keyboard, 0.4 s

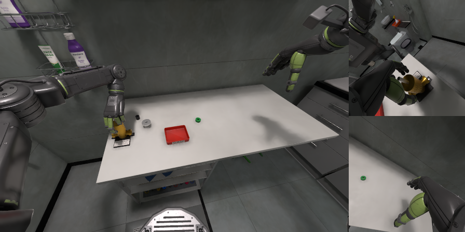R 354 187 377, 0 100 0, -2 0 100, 96, tips 15 -12 123, 21 106 124, 4 106 125, -13 107 122, -28 104 102. L -262 396 363, -1 100 0, 5 0 100, 68, tips 15 -5 125, 24 -88 126, 7 -89 125, -10 -40 66, -21 -39 60. Camera 493, 0 69 72, 100 0 0

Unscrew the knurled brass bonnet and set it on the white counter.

L> a1 q2 x29 thumb 0 -14 0 index 0 17 0 middle 0 18 0
